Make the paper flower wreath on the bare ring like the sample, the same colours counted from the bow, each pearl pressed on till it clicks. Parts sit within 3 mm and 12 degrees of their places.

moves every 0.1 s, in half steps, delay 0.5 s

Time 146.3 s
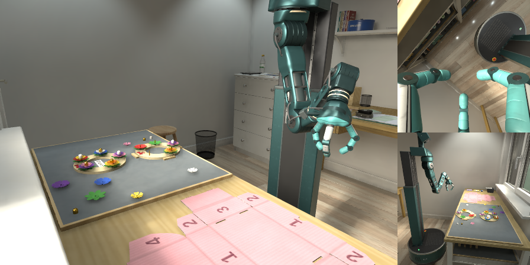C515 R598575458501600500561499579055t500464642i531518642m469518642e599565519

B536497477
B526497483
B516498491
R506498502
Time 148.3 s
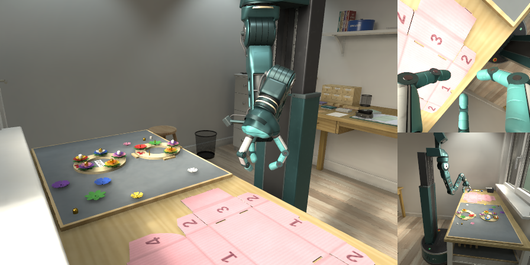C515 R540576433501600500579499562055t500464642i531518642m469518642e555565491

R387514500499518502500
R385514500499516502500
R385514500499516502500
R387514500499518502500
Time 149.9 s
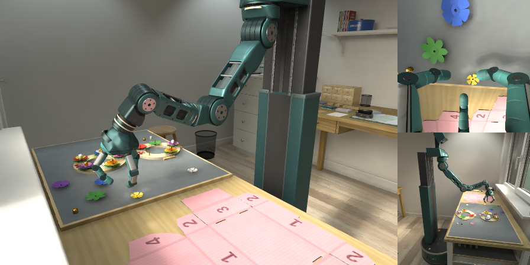C515 R445588434501600500599499517055t500464642i531518642m469518642e511546481

R501500498
R501498496499500502500
hold
R501502498
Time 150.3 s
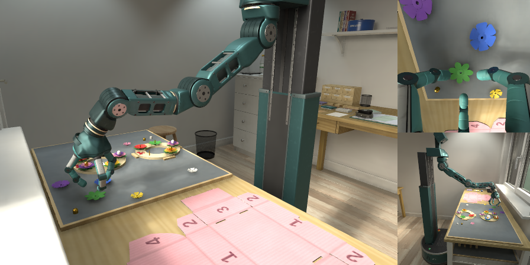C515 R428590434501600500600499508055t500464642i531518642m469518642e498531476

R499508497
R498514493
R498520493499500502500
R498522493
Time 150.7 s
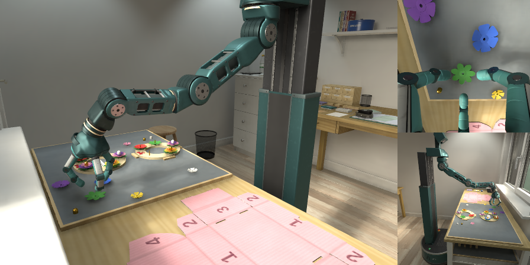C515 R428590433500600500600500508055t500464642i531518642m469518642e497529476

R499522496
R499518497
R500518500
R499516502
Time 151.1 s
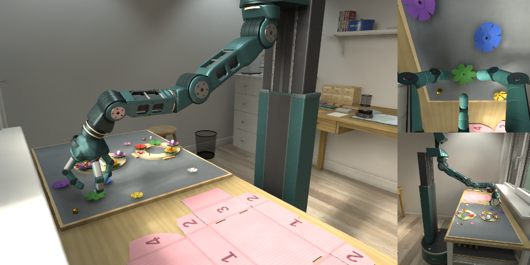C515 R427592432500600500600500508055t500464642i531518642m469518642e496528475

R500510500
hold
hold
hold
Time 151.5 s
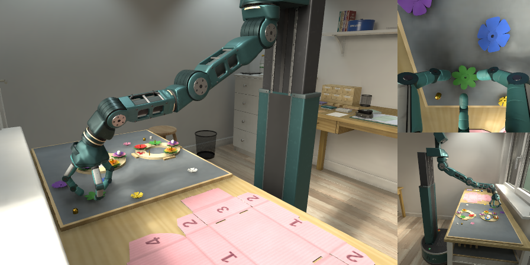C515 R427596432499600500600501508055t500464642i531518642m469518642e495525474

R500502500t500504495i496498495m504498495
R499504502t500505494
R499504502i496498495
R500504500500502500500i497498498m503498498
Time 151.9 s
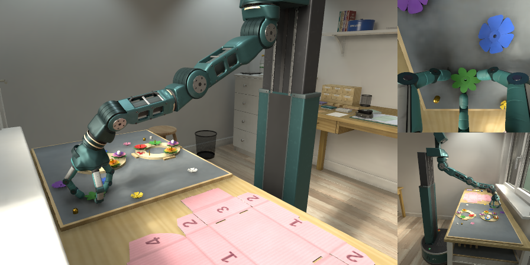C515 R427598432499600500600501508055t500464642i531518642m469518642e495523473

Ri497498499m499501500
Rt500501500
R500500500t500502500
Rt500504500
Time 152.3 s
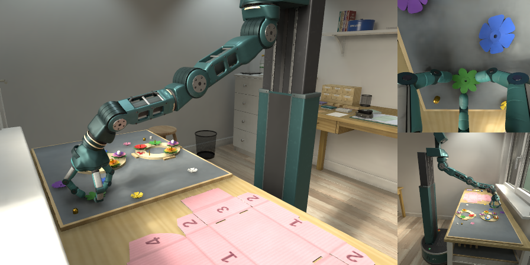C515 R427599432499600500600501508047t500468637i528516638m472516638e494523473

R500498500t500501500i497498499m502499499
R501494503
R503486505t500501499i496497498m503498498
R504476514500502500500t500502499
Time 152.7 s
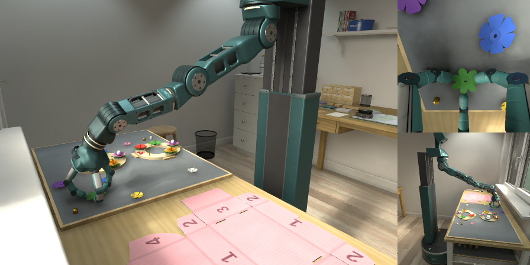C515 R427599432499600500600501507046t500468637i526515637m472516637e494521473

R507466531500508500500
R516464551500512500500
R524472570500518500500
R528484591501522498500
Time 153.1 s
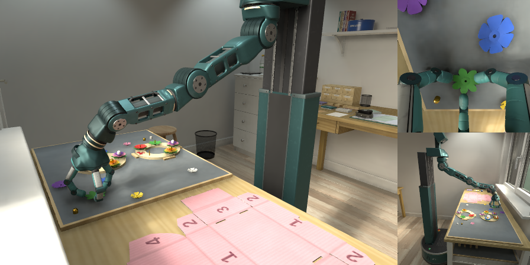C515 R427598432499600500600501507045t500469637i526515637m473516636e495523473

R529494601501526498500
R530498604501526498500
R530498604500526500500
R530498606500526500500
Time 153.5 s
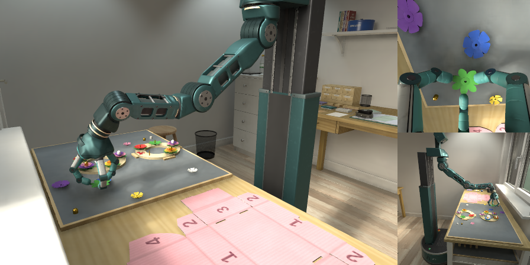C515 R429592440499600499600501501045t500469637i526515637m473516636e499535479

R530498606501526498500
R530496606503526499500
R530498604503526499500
R532498604503526499500
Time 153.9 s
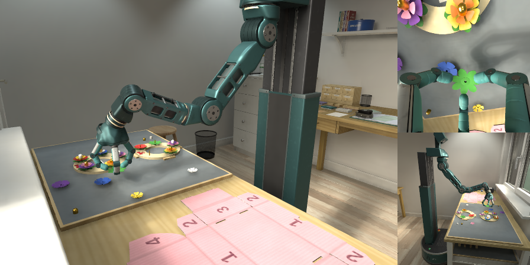C515 R436590460499600499599500483045t500469637i526515637m473516636e507549490

R531496602501526498500
R531494602501526498500
R527492588503522499500
R521492567503516499500
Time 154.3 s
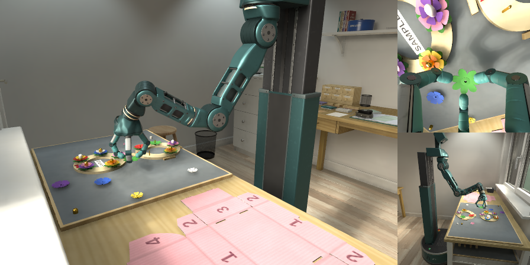C515 R442589482499600499594501465045t500469637i526515637m473516636e513557501

R510494541502510501500
R505498516
hold
hold
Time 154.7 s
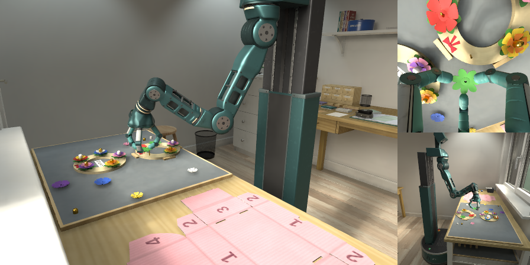C515 R449589504500600499586500448045t500469637i526515637m473516636e519562510

hold
R498500499
R497502501
R499506504
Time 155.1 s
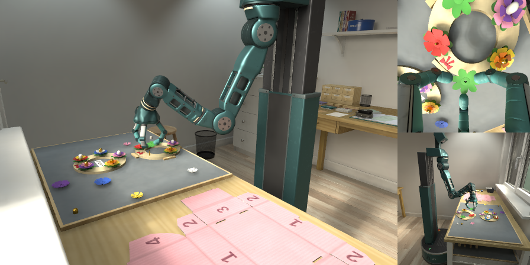C515 R451587511499600500582500443045t500469637i526515637m473516636e522564514

R500512506
R500514506
R499514504
R500516500
R500516500
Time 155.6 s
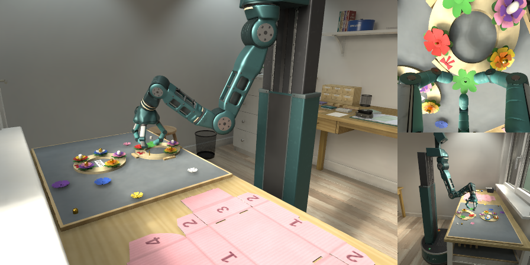C515 R451588511499600500582501443045t500469637i526515637m473516636e521563514

R500518500
R500518500
R500520500
R500518500
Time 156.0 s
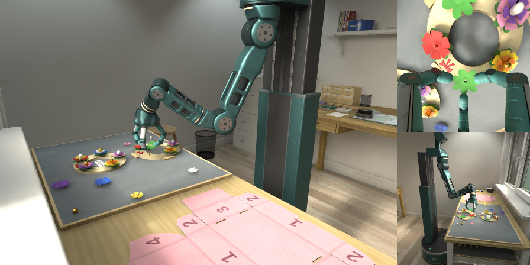C515 R451590512499600500582500443045t500469637i526515637m473516636e523564514

hold
hold
hold
hold
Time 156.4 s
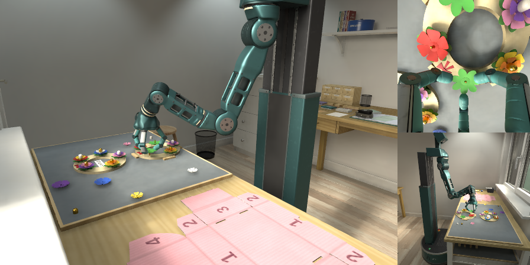C515 R451594512500600500582500443045t500469637i526515637m473516636e524565515

Rt500501500i499500501m501500502
Rt500498504i503502504m497501505
Rt500495505i506504505m495503506
Ri507504505m495503505
Rt500495503i506504504
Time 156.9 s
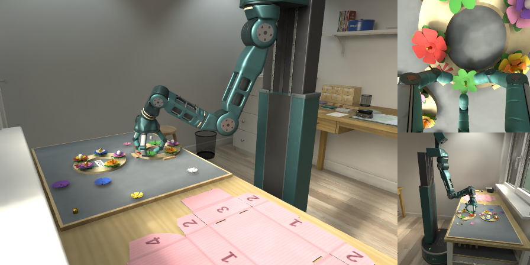C515 R451596512499600500582501443045t500469637i526515637m473516636e525565515

Rt500499501i503502502
Ri501500500
Ri499500499
Rt500499500
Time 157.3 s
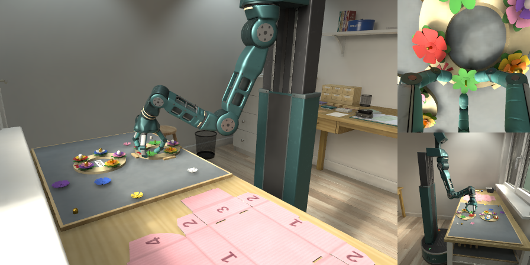C515 R451596512499600500582501443052t500466641i529517641m470518641e525565515

hold
hold
R498498499t500497504i503502505m497501505
R499492497t500492510i508505510m493504510
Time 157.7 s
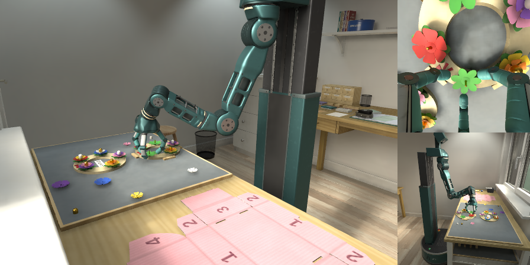C515 R451596512499600500582501443057t500464643i533519643m468519643e525565515

R499474497t500486509i512507509m488507508
R497460497t500478507i518510507m486508505
R487450488500496500500t500474502i517510502m485509501
R479452473501490498500t500480500i516509500m484509500
R460468448503480499500t500484499i515509499m484509500
R444484426503474497500t500487500i515509500m484509500
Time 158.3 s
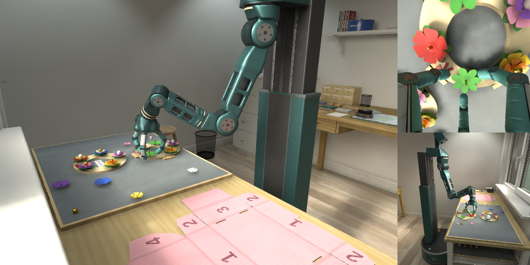C515 R451595512499600500582501443063t500462646i534520647m464521648e525565515

R436476417503472497500t500487500i514508500m485508500
R436458417503472497500
R439444420503472499500t500495500
R440438423503472499500
